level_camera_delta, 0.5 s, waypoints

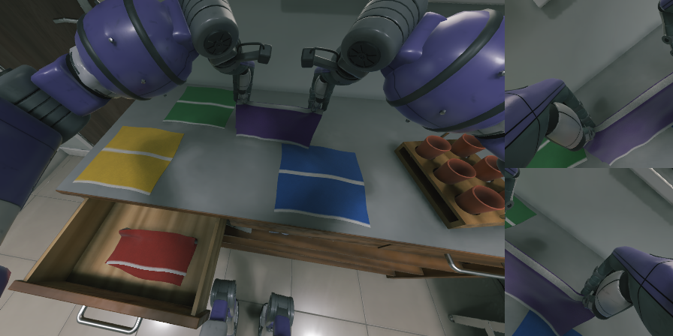R 159 274 372, 0 100 1, 12 -1 99, 0, tips 14 48 121, 21 59 126, 3 56 124, -12 53 122. L -20 273 404, 1 100 1, -24 1 -97, 0, tips 14 -48 121, 18 -59 126, 3 -55 124, -13 -51 121. Base. Head 8 56. Camera 1226, 0 83 56, 100 0 0

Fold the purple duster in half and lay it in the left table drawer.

R501500501500500500500t504520489i499481492m501493497r500500500 L499500501500500500500t505478488i502521491m501506497r500500500 B490510500 E500499
